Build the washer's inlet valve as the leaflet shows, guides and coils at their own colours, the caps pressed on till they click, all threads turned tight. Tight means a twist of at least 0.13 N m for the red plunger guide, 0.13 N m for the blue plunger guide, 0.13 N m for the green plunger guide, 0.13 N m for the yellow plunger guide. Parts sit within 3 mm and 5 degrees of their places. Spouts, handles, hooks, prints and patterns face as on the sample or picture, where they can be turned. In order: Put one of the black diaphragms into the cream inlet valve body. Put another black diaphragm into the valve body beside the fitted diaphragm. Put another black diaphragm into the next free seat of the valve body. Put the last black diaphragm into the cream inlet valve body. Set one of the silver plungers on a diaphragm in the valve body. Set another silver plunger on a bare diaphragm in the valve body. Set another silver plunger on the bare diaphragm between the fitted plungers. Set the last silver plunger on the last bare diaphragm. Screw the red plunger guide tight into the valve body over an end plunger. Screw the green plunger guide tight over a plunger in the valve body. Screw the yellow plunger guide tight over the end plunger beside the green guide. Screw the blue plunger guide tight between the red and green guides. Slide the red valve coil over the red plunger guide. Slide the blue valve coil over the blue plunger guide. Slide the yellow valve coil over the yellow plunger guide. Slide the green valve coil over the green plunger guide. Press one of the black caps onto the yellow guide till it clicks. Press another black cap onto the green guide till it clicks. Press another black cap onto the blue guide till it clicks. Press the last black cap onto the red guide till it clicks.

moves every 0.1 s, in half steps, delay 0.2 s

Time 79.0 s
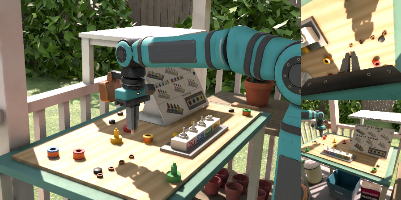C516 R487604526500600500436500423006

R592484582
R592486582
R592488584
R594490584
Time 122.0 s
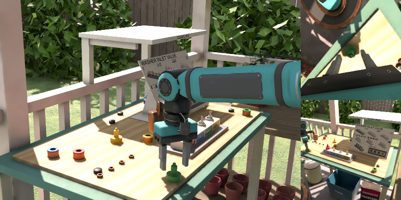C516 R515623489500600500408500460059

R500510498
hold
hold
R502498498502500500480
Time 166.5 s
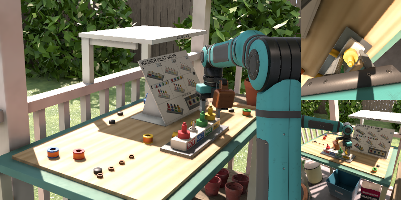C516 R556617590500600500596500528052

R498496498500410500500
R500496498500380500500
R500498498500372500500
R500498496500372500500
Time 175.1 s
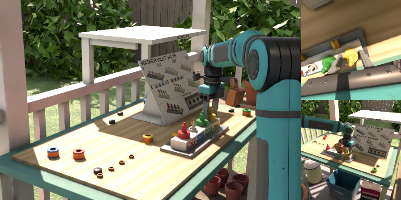C516 R556617590500600500556500583052

R498498498500372500500
R500498498500372500500
R500496496502372500500
R500496498502372500500
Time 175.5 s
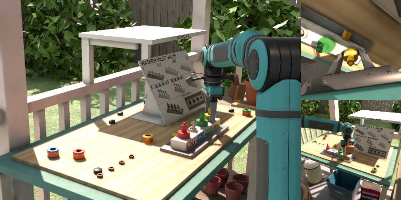C516 R556617590500600499476501597052

R498496498502372500500
R498498498500372500500
R500498496500372500500
R500498496500372502500
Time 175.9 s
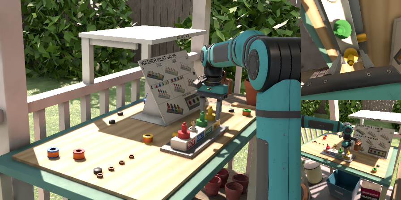C516 R556617590500600500408500538052

R500496498500372502500
R500496498500372502500
R500498498502372500500
R498498498502372500500
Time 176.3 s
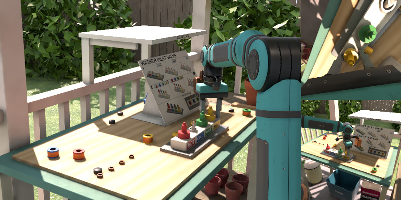C516 R556617589500600499406500466052

R498496498500372500500
R498496498500372500500
R500498498500372500500
R500498496500372502500
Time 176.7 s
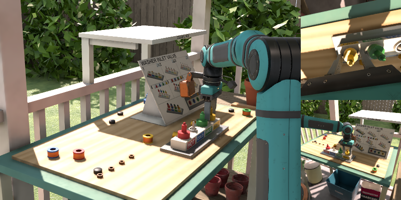C516 R556617589500600500462500408052

R500498496500372500500
R500496498500372500500
R498496498500372500500
R498496498498372500500
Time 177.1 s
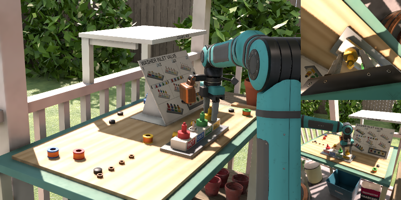C516 R556617589500600500543500410052

R500498498500372500500
R500498498500396500500
R500498498500440500500
hold
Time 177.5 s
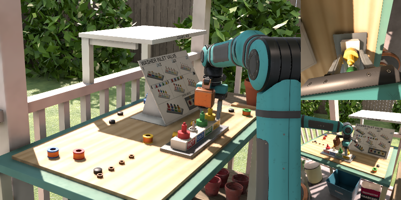C516 R556617589500600500596500471052

hold
hold
R498496496500500500487
hold
hold
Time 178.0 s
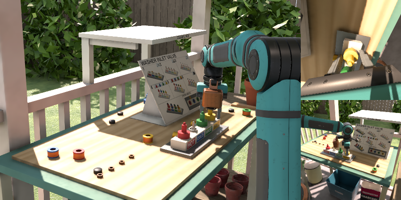C516 R556617590500600500599500487052

R500498498500500500496
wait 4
R500498498500548500500
R500498498500594498500
R500498498500624498500
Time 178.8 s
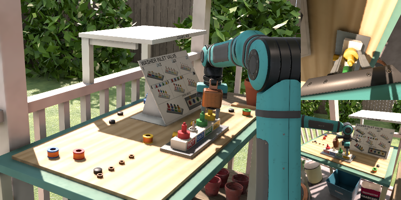C516 R556617589500600499599500488041

R500498498500628498500
R500498498500628498500
R500498498500628498500
R500498498500628498500
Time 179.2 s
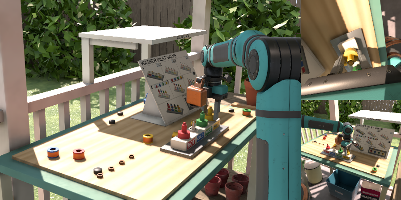C516 R556617589500600500569500427041

R500498496500628498500
R500498496500628500500
R500498496500628500500
R500498496498628500500
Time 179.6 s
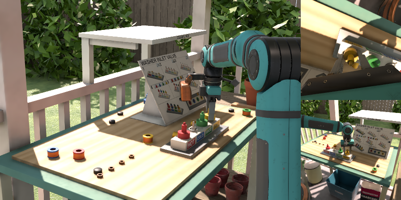C516 R556617590500600500492500400041

R500498496498628500500
R500496496498628500500
R500496496498628500500
R500496496498628500500
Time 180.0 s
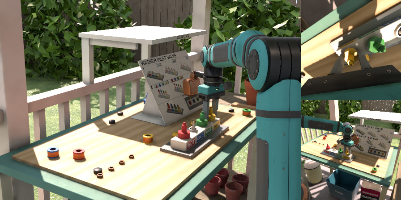C516 R556617590500600500421500439041

R500496496500628500500
R500496496500628500500
R498496496500628500500
R498496496500628500500
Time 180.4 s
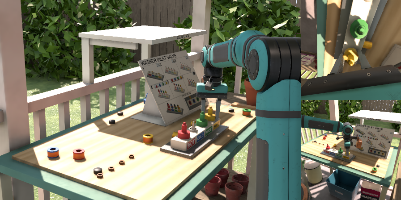C516 R556617590500600500402500518041

R498496496500628500500
R498496496500628500500
R498496496500628500500
R498496496500628500500
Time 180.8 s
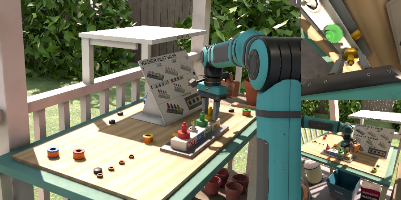C516 R556617590500600500457500590041

R498496496500628500500
R498496498500628500500
R498496498500628500500
R498496498500630500500
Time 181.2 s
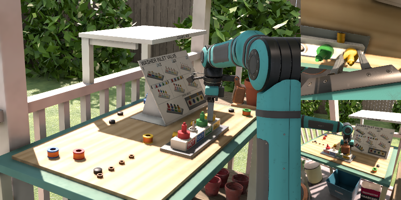C516 R556617589500600500528500596041

R498496498500622500500
R498496498500582500500
R498496498500538500500
hold
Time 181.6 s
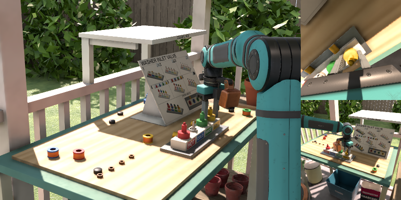C516 R556617589500600500590500544041

hold
hold
R500496498500500500511
hold
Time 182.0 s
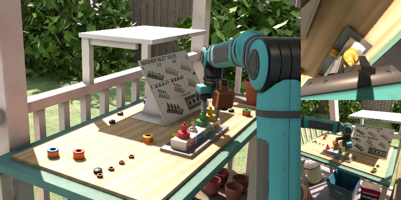C516 R556617589500600500596500528041

hold
hold
R498498498500474500500
R498498498500430500500
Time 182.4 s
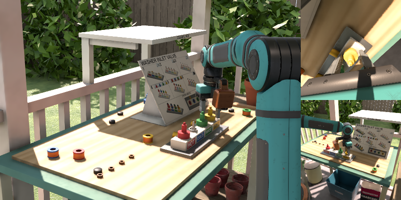C516 R556617589500600500596500528052

R498498498500392500500
R500496496500374500500
R500496496500372500500
R500496496500372500500
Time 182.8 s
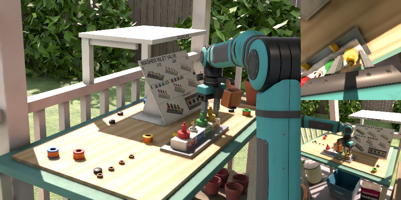C516 R556617590500600500572500569052

R498498498500372500500
R498498498502372500500
R498498498502372502500
R500496498500372500500
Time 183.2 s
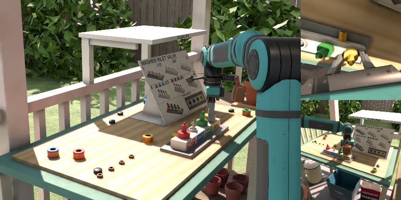C516 R556617589500600499497501600052

R500496498500372500500
R500498498500372500500
R500498496502372502500
R500498496502372502500
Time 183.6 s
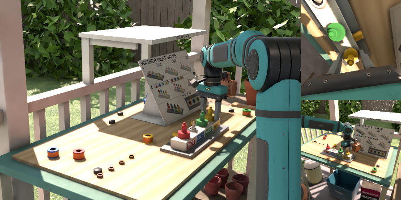C516 R556617590500600499424501565052

R498496498502396500500
R498496498500442500500
R498496498500480500500
hold
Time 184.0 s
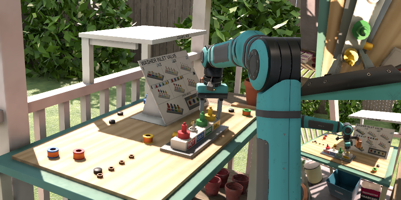C516 R556617589500600500400500493052

R500498498500500500487
hold
hold
hold
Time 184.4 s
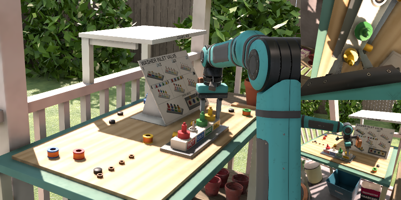C516 R556617589500600500400500492041

hold
R500498498500500500497
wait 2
R500498498500548500500
R500498498500594500500
R500498498500624500500
R500498498500628498500
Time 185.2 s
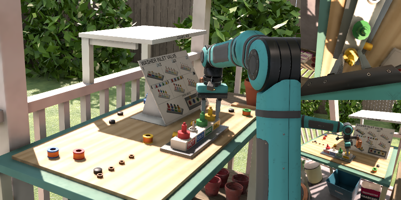C516 R556617589500600500400500509041

R500498498500630498500
R500498498500630500500
R500498498500628500500
R500498498500628498500
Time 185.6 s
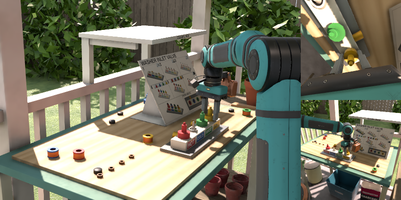C516 R556617589499600500448500586041

R500498496500628498500
R500498496498628500500
R500498496498628500500
R500498496498622500500
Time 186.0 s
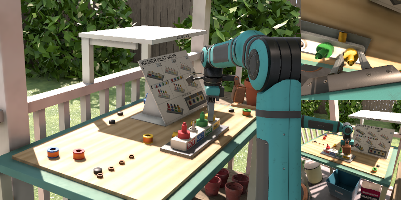C516 R556617590500600500528500596042

R498498498500586498505
hold
R498496498500512500500
hold
